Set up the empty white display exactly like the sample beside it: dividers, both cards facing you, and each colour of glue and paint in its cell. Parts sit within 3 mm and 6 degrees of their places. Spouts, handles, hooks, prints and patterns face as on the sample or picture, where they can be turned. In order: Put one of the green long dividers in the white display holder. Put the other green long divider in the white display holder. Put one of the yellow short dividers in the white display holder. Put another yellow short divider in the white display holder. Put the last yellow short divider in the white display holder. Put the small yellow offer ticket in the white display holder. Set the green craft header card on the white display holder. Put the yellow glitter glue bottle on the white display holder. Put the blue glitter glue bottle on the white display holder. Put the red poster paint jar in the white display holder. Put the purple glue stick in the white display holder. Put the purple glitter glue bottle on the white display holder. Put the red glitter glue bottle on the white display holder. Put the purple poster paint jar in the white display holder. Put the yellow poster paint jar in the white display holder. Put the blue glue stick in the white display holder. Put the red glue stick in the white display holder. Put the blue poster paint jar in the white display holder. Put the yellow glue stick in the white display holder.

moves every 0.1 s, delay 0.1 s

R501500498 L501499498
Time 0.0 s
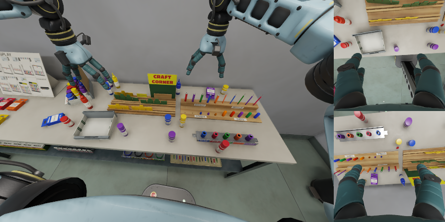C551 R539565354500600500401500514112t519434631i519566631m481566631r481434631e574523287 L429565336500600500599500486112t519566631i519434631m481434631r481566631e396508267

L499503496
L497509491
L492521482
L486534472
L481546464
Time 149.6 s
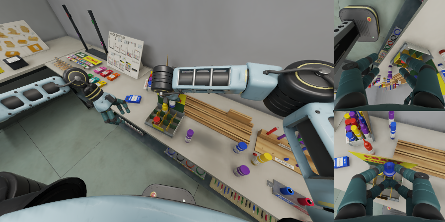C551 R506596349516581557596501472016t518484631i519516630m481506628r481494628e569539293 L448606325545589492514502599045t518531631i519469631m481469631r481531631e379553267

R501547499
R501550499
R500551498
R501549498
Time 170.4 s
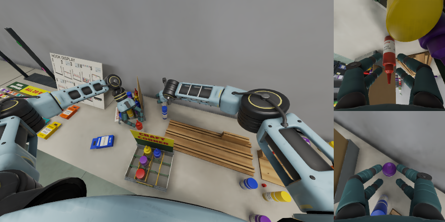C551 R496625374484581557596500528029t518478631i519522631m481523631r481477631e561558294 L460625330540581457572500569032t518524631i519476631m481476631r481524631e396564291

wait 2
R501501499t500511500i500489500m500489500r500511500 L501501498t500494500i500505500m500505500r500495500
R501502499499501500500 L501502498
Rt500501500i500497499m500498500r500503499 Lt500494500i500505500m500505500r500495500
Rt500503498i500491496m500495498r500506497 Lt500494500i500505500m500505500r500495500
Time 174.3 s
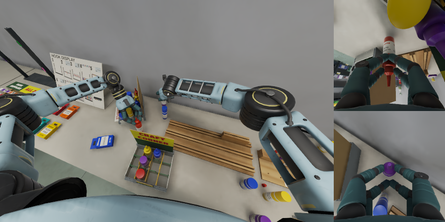C551 R496620373484581556596500528016t518484630i519516631m481506627r481495627e562555294 L460621330540581458572500569000t518505631i519492631m481482631r481516631e395562291

R518450492500486500500 L486487501502483508500
R527442489500483500500 L484485502503480509500
R532442487500482501500 L484485502503478509500
R529452488500485501500 L484485502503477509500t500498499
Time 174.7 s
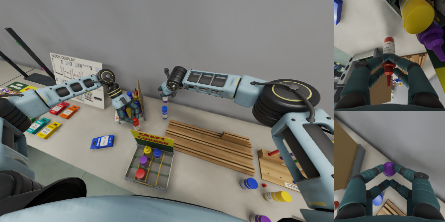C551 R500608372478581554592500538016t518484630i519516631m481506627r481495627e571549294 L456618331540585466561503579000t518504630i519491630m481482631r481516631e391559287

R523465490500489501500 L483485502503476508500
R515478493500493500500 L483485502503476507500
R509487496 L482486502503476506500
R505493497 L483485502503476505500
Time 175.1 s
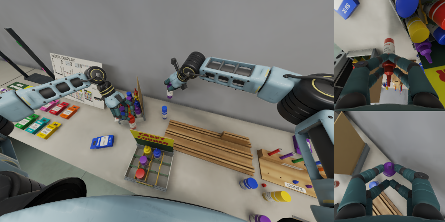C551 R508596369470581550586500550016t518484630i519516631m481506627r481495627e581545291 L450613332539589478539505592000t518504630i519491630m481482631r481516631e386556281

L483485502503476505500
L484485502503476504500
L484486502503476503500
L486488501503480502500
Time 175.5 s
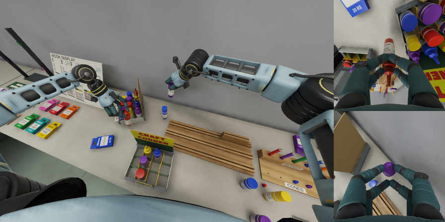C551 R509594369470581550586500552016t518484630i519516631m481506627r481495627e583544290 L445609333538592491515503599000t518504630i519491630m481482631r481516631e382554274

L489490501502485501500
L493493500501490501500
L496495500
hold
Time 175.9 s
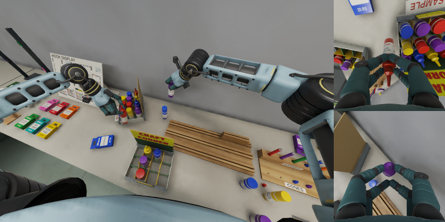C551 R509594369470581550586500552016t518484630i519516631m481506627r481495627e583544290 L441606334538593501496501600000t518504630i519491630m481482631r481516631e380553269

L499497499
hold
hold
hold
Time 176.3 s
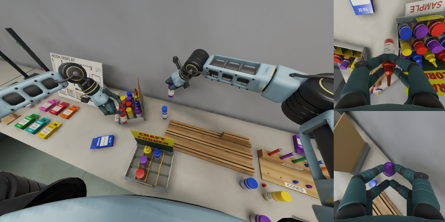C551 R509595369470581550586500552016t518484630i519516631m481506627r481495627e583544290 L440606335537593501494501600000t518504630i519491630m481482631r481516631e379553268

hold
hold
Li500503499
B499500499
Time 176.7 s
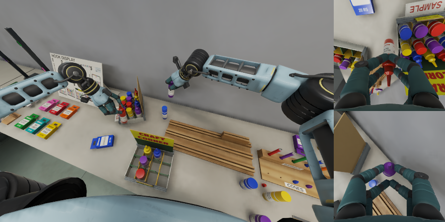C551 R509594369470581550586500552016t518484630i519516631m481506627r481495627e583544290 L440606335537593501494501600000t518504630i519491630m481482631r481516631e379553268

B497500498
B495500498
B493500497
B492501496
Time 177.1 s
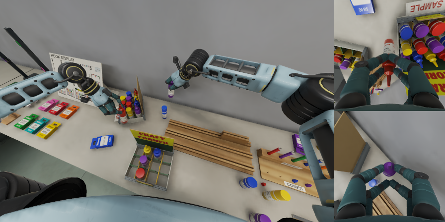C552 R509595369470581550586500552016t518484630i519516631m481506627r481495627e583544290 L440606334537593501494501600000t518504630i519491630m481482631r481516631e379553268

B491501495
B490501495
B490500495
B489500495
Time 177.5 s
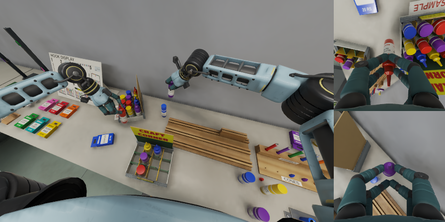C551 R509594369470581550586500552016t518484630i519516631m481506627r481495627e583544290 L440606335537593501494501600000t518504630i519491630m481482631r481516631e379553268

B489500495
L501499499 B489501495
B490501495
B491501495
